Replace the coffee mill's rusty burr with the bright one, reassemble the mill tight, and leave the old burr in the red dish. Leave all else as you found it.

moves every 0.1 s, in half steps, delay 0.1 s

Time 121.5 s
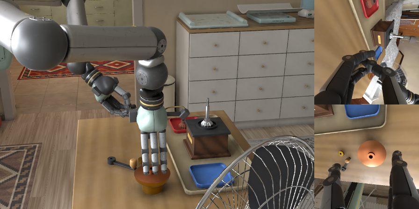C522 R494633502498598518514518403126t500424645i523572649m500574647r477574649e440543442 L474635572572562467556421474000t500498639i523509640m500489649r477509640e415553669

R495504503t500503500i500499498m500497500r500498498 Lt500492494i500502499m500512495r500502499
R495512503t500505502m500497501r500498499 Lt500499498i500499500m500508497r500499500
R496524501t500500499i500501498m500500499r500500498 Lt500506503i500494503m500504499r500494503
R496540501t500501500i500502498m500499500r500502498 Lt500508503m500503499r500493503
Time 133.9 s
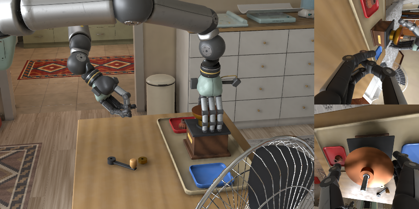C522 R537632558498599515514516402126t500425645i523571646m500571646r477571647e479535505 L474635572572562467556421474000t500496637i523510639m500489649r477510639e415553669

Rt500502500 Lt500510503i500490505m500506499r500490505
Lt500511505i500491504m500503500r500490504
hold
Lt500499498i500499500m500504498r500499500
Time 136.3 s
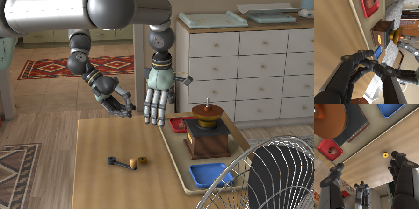C522 R501624549503599513454513412117t500432646i523567648m500567647r477567647e470532476 L474635572571562467556421474000t500499638i523505642m500489649r477505642e415553669

R455528483498568506500t500503500i500499500m500499500r500499500e496516488 Li500494503r500494503
R455530483496568505500t500493498i500504499m500504499r500504499 Lt500499498i500499500m500505498r500499500
R457528483496568505500t500495498i500502499 Lt500483490i500509495m500512494r500509495
R455530483496568505500i500502499 Lt500471482i500515492m500518491r500515492
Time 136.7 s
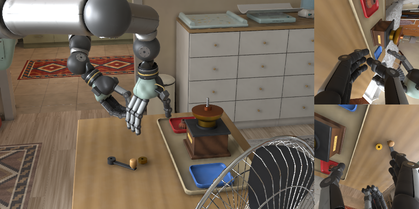C522 R492631545505599509416509447113t500435647i523566648m500566647r477565647e469536472 L474635572572562467556421474000t500508643i523497646m500492648r477497646e415552669

R455530483498568506500 Lt500472481i500515492m500518490r500515492
R455530483498568506500 Lt500482488i500506497m500516492r500506497
R456528481496568505500e499512497 Lt500492494i500498502m500515494r500498502
R455528483496568505500 Lt500499499i500492505m500513496r500492505
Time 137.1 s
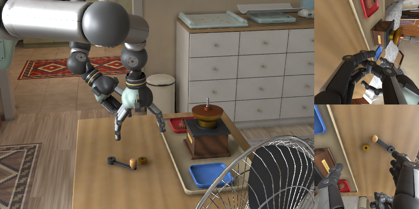C522 R483637541504600505400504495119t500431645i523568647m500568647r477567647e468540470 L474635572572562467556421474000t500495637i523512639m500489648r477512639e415552669

R456528485496566505500 Lt500505501i500490505m500509497r500490505
R459528484496562505500 Lt500510504i500489505m500505499r500489505
R465522486499552504500 Lt500511505i500491504m500503500r500491504
R474516489499536502500 Lt500508503
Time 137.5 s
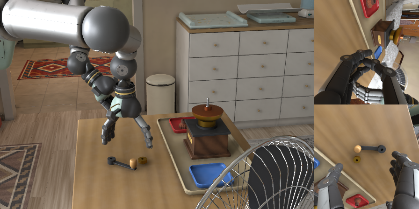C522 R474644536501600501410501543119t500431645i523568647m500568647r477567647e468543470 L474635572572562467556421474000t500502640i523502644m500490649r477502644e415552669

R483508494499522502500 Lt500499498i500499500m500504499r500499500
Lt500483490i500509496m500512495r500509496
R495500503 Lt500471481i500515491m500519490r500515491
Lt500472481i500515492m500519490r500515492
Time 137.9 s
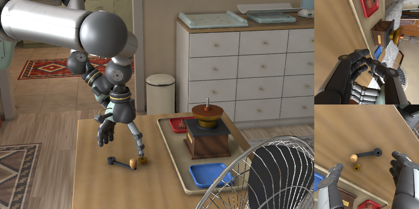C522 R471646535500600500420500560119t500431645i523568647m500568647r477567647e467545469 L474635572572562467556421474000t500505641i523499645m500493648r477499645e415552669

Lt500482488i500506496m500517491r500506496
R497502501 Lt500492494i500497502m500515493r500497502
R497510501 Lt500499498i500492504m500513495r500492504
R497520501 Lt500505501i500490505m500509497r500490505
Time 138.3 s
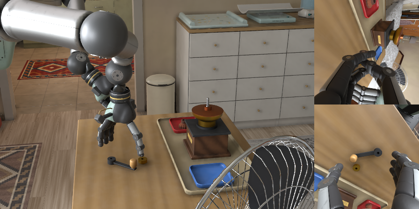C522 R471646535500600500420500559119t500431645i523568647m500568647r477567647e467545469 L474635572572562467556421474000t500496637i523511639m500489649r477511639e415552669

R497532501 Lt500510504i500490505m500506499r500490505
R497540501498500499500 Lt500511505i500491505m500503500r500491505
R497542501 Lt500508503i500494503r500494503
R497538503e506514508 Lt500499498i500500501m500505498r500500501
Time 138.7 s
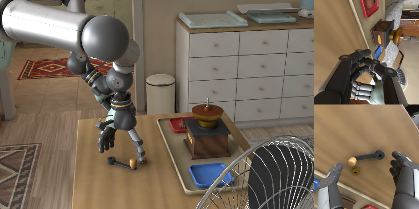C522 R471653535500600500420500559119t500431645i523568647m500568647r477567647e468548470 L474635572572562467556421474000t500505642i523499645m500491649r477499645e415552669

R495530503e504512508 Lt500483490i500509496m500512494r500509496
R497518501e502506501 Lt500471481i500516491m500518490r500516491
Lt500472481i500515491m500519490r500515491
Rt500502500i500499500 Lt500482488i500506496m500517492r500506496
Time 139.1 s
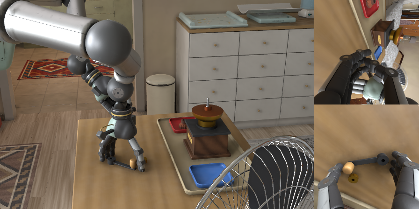C522 R472659535500600500419500559120t500431645i523568647m500568647r477568647e469550472 L474635572572562467556421474000t500501639i523505643m500492648r477505643e415553669

Rt500505500i500496500m500496500r500496500 Lt500492495i500497502m500515494r500497502
Rt500509500i500492500m500492500r500492500 Lt500499498i500492505m500512495r500492505
Rt500511500i500490500m500489500r500489500 Lt500504501i500490505m500509497r500490505
Rt500509500i500488500m500488500r500488500 Lt500510503i500489505m500505499r500489505
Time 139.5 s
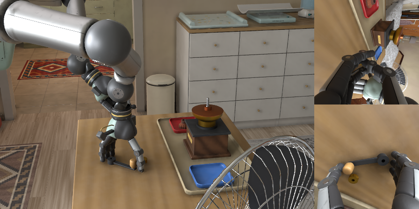C522 R471659535500600500420500559113t500435645i523565647m500565647r477565647e468550472 L474635572572562467556421474000t500497638i523508641m500488649r477508641e415553669

Rt500507500i500488500m500488500r500488500 Lt500511505i500491504m500503500r500491504
Rt500506500i500488500m500488500r500487500
Rt500499500i500499500m500499500r500499500 Lt500499498i500500501m500505498r500500501
Rt500502502i500498501m500499501r500501501 Lt500483490i500508496m500512494r500508496
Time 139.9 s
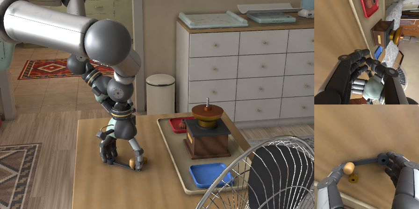C522 R471659535500600500419500559095t500441645i523554646m500554646r477553646e468550472 L474635572572562467556421474000t500508643i523498646m500491649r477497646e415553669

Rt500509502i500496501m500498501r500500501 Lt500471481i500515492m500518490r500515492
Rt500512502i500494501m500496501r500498501 Lt500472481i500515492m500519491r500515492
Rt500512501i500489500m500491500r500493500 Lt500482488i500506497m500517492r500506497
Rt500513500i500488500m500490500r500492500 Lt500492495i500498502m500515494r500498502
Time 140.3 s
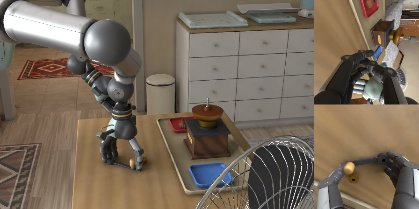C522 R472659535500600500420499559095t500442646i523555647m500555647r477553647e468550471 L474635572572562467556421474000t500497637i523509640m500490648r477509640e415553669

Ri500487500m500490500 Lt500499498i500492504m500512495r500492504
Rt500513500r500495500 Lt500504501i500490505m500509497r500490505
Rr500497501 Lt500510504i500489505m500505499r500490505
Lt500511505i500491504m500503500r500491504
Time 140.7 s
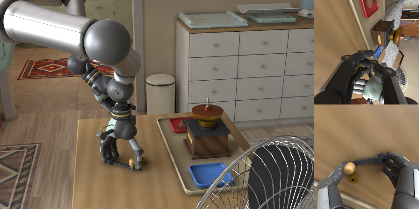C522 R471659535500600500419499559092t500443645i523555646m500553646r477549646e468550472 L474635572572562467556421474000t500499638i523505642m500489649r477505642e415553669

hold
R497494501 Lt500499498i500500501m500505498r500499500
R497482501 Lt500483490i500509496m500512495r500508496
R503466503498502499500t500512501r500495500 Lt500471481i500515492m500518490r500515492
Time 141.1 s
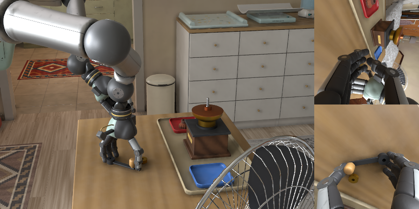C522 R471659535500600500420500559092t500444645i523555646m500553646r477548647e468550471 L474635572572562467556421474000t500508643i523497646m500492648r477497646e415553669

R509454503498504499500 Lt500472481i500515491m500519490r500515492
R523442508500512500500 Lt500482488i500506497m500516492r500506497
R540434511500520500500 Lt500492495i500497502m500515494r500498502
R555432512498526499500 Lt500499498i500492504m500513495r500492504
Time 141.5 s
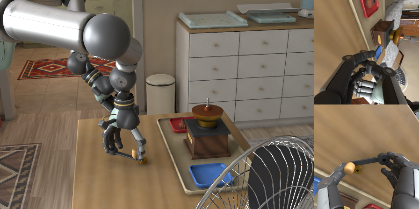C522 R475649535500600500422500563092t500443645i523555646m500553646r477544647e468546470 L474635572572562467556421474000t500496637i523512638m500489649r477511639e415553669

R563430515498528499500e511458518 Lt500505501i500490505m500509497r500491505
R567426514498528499500e513442525 Lt500510504i500490505m500505499r500490505
R567424514499530497500e511434531 Lt500511505i500491505m500503500r500491505
R564426515501530498500e509440535 Li500494503r500494503
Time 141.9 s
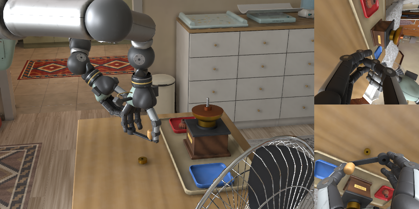C522 R489634538500600499437501577092t500443645i523555646m500553646r477544647e469536473 L474635572572562467556421474000t500502640i523502644m500490649r477502644e415552669

R567426514500530500500e509446537 Lt500500498i500499500m500504499r500499500
R565430513498528499500e511454544 Lt500483489i500509495m500512494r500509495
R565432513498528499500e511460548 Lt500471481i500516491m500519490r500515491
R569436515498530499500e512458559 Lt500472481i500515492m500519490r500515492
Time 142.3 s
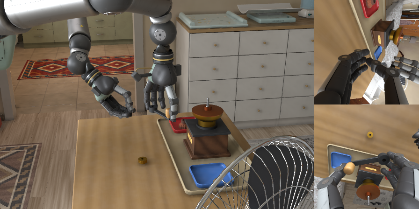C522 R504618541500600499456501590092t500443645i523555646m500553646r477544647e470523480 L474635572572562467556421474000t500506641i523499645m500493648r477499645e415553669

R571446513499528497500e516470566 Lt500482489i500506497m500516492r500506497
R577458515499528497500e520488572 Lt500492495i500497502m500515494r500497502
R581468517499530497500e524500584 Lt500499499i500492505m500512496r500492505
R579482516498528499500e524510592 Lt500504501i500490505m500509497r500490505
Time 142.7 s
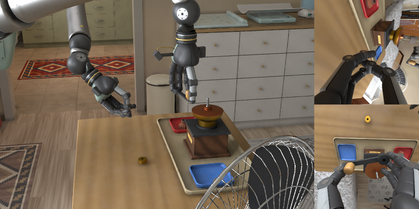C522 R522606544500600498477502597092t500443645i523555646m500553646r477544647e472515491 L474635572572562467556421474000t500496637i523511639m500489649r477511639e415553669

R573492514498524499500e524522599 Lt500510504i500490505m500505499r500490505
R553498512499518497500e520526585 Lt500511504i500491504m500503500r500491504
R530498506501512498500e514522566
R510498501 Lt500499498i500499500m500504498r500499500
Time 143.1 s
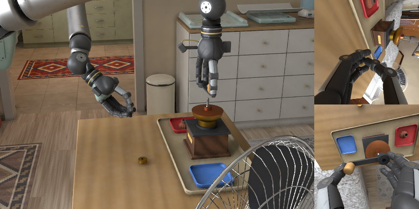C522 R538603547500600497495503600092t500443645i523555646m500553646r477544647e476516507 L474635573572562467556421474000t500505643i523499645m500490649r477499645e415553669

Lt500483490i500508496m500512494r500508496
Lt500471482i500515492m500518490r500515492
Lt500472481i500515492m500519490r500515492
Lt500482488i500506496m500516492r500506496
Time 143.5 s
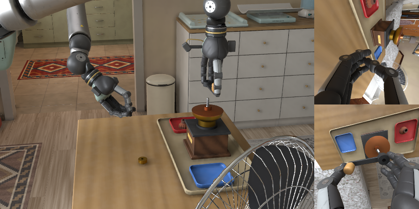C522 R541603547500600498497502600092t500443645i523555646m500553646r477544647e476516510 L474635572572562467556421474000t500501639i523504643m500492648r477504643e415553669

R491502501 Lt500492495i500498502m500515494r500498502
R491504501 Lt500499499i500492505m500512496r500492505
R492512499 Lt500505501i500490505m500509497r500491505
R494524498 Lt500510503i500490505m500505499r500490505
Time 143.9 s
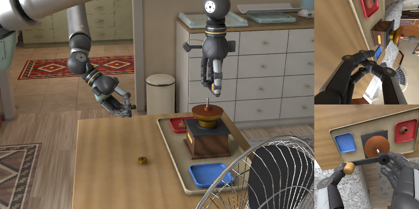C522 R541603547500600497497503600092t500443645i523555646m500553646r477544647e476516510 L474635572572562467556421474000t500497638i523508641m500488649r477508641e415553669

R496540499 Lt500511504i500491504m500503500r500491504
R497544501
R496534501 Lt500499498i500499500m500504498r500499500
R492520499 Lt500483491i500509496m500512495r500508496
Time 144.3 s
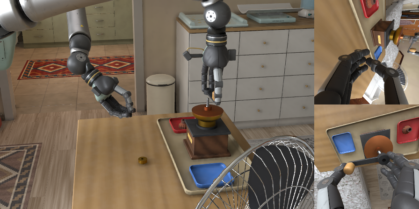C522 R541611547500600497497503600092t500443645i523555646m500553646r477544647e477520510 L474635572572562467556421474000t500508643i523497646m500491649r477498646e415553669

R490514499 Lt500471482i500515492m500518491r500515492
R490510499 Lt500473481i500515492m500519490r500515492
Lt500482488i500506497m500516492r500506497
Lt500492494i500498501m500515493r500498501
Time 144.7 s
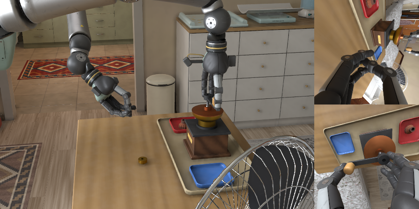C522 R541614547500600497497503600092t500443645i523555646m500553646r477544647e478522510 L474635572572562467556421474000t500497638i523509640m500490648r477509640e415553669

Lt500499498i500492504m500512495r500492504
Lt500505501i500490505m500509497r500491505
R491502501 Lt500509504i500490505m500505499r500490505
R491508501 Lt500511505i500491504m500503500r500491504
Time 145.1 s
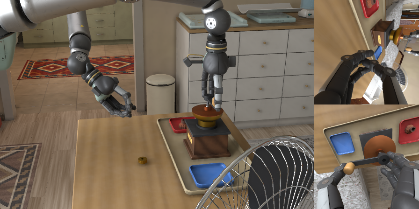C522 R541614547500600497497503600092t500443645i523555646m500553646r477544647e478522510 L474635572572562467556421474000t500499638i523505642m500489649r477505642e415553669

R492514499 Li500494503
R494518500 Lt500499498i500499500m500505498r500499500
R494520500 Lt500483490i500508496m500512494r500508496
R492518499 Lt500471482i500515492m500518491r500515492
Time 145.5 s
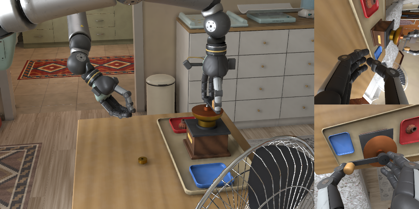C522 R541617547500600497497503600092t500443645i523555646m500553646r477544647e478524510 L474635572572562467556421474000t500508643i523497646m500492648r477497646e415553669

R492514499t500507501i500492501m500495501 Lt500472481i500515492m500519490r500515492
Rt500501500i500499500m500499500 Lt500482488i500506497m500517492r500506497
Rt500499500i500501500m500501500r500501500 Lt500492494i500498502m500515494r500498502
Lt500499499i500492505m500512496r500492505
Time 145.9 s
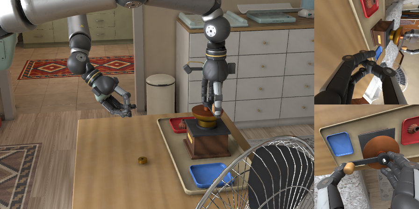C522 R542620547500600498497502600093t500443645i523556646m500554646r477544647e478525510 L474635572572562467556421474000t500496637i523511639m500489648r477511638e415553669

Rt500499500i500501500m500501500r500502500 Lt500504501i500491505m500509497r500491505
Rt500499500m500501500r500502500 Lt500510504i500490505m500505499r500490505
Rt500496500i500504500m500505500r500505500 Lt500511504i500491504m500503500r500491504
Rt500493500i500507500m500509500r500511500
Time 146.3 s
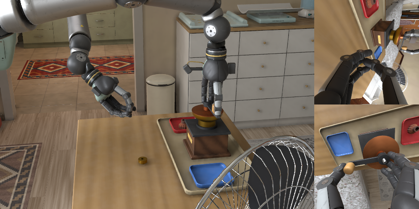C522 R542620547500600498497502600096t500441645i523558646m500555646r477545647e478525510 L474635572572562467556421474000t500502640i523502644m500490649r477502644e415553669

Rt500489499i500510500m500511500r500517500 Lt500499498i500499500m500504499r500499500
Rt500490499i500510500m500510500r500518499 Lt500483490i500508496m500512495r500508496
Rt500494500i500506500m500506500r500513499 Lt500471482i500515492m500518491r500515492
Rt500498500i500501500m500502500 Lt500472481i500515492m500519490r500515492
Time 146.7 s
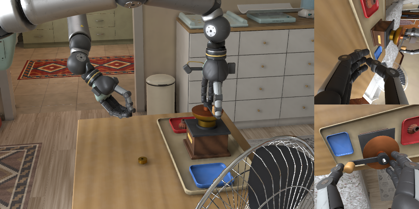C522 R541620547500600498497502600116t500432645i523568646m500566647r477561647e478525510 L474635572572562467556421474000t500505641i523499645m500493648r477499645e415553669

Rr500503500 Lt500483489i500506497m500516492r500506497
Ri500498500 Lt500492494i500498501m500515493r500498501
Lt500499498i500492504m500512495r500492504
Lt500504501i500491505m500509497r500490505
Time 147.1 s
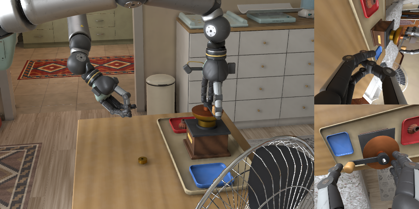C522 R542620547500600498497503600120t500430645i523569646m500568646r477568647e478525510 L474635572572562467556421474000t500496637i523510640m500489649r477511639e415553669

Lt500509504i500490505m500505499r500490505
Lt500511505i500491505m500503500r500491505
Li500494503r500494503
Lt500502500i500498501m500503499r500498501
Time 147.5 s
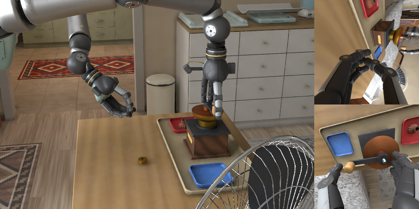C522 R541620547500600498497503600120t500430644i523568646m500568646r477568647e478525510 L474635572572562467556421474000t500504642i523500645m500490649r477499645e415553669

R492496499 Lt500488493i500506497m500509496r500506497
R492486499 Lt500475485i500513493m500516492r500513493
R484472499 Lt500471480i500516491m500519490r500516491
R466458499 Lt500480487i500508495m500516492r500508495
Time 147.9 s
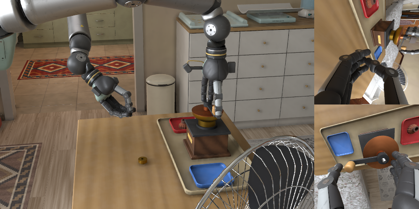C522 R541618547500600497497503600120t500430644i523568646m500568646r477568647e478524510 L474635572572562467556421474000t500503640i523503644m500492648r477502644e415553669

R446460499500498500500t500503500i500496500m500497500r500497500 Lt500491494i500499501m500514494r500499501
R425476496500490500500t500507500i500493500m500493500r500494500 Lt500498498i500493504m500512495r500493504
R420498494499478502500t500510500i500490500m500491500r500491500 Lt500504501i500491505m500509497r500491505
R430520494499458502500t500511500i500489500m500490500r500490500e494500473 Lt500509504i500490505m500505499r500490505
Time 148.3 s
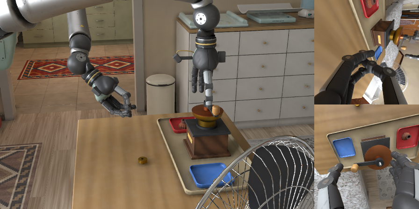C522 R532611547501600498493502600114t500433645i523564646m500565647r477565647e476519500 L474635572572562467556421474000t500497638i523508641m500489649r477508641e415553669

R443536494499442502500t500509500i500489500m500489500r500489500 Lt500511504i500491504m500503499r500491504
R449540494499436502500t500507500i500489500m500489500r500489500 Lm500502500
R450542492499434502500t500506500i500489500m500488500r500488500 Lt500502499i500498501m500503499r500498501
R451540490499436502500t500506500i500488500m500488500r500488500 Lt500489495i500505498m500509497r500505498
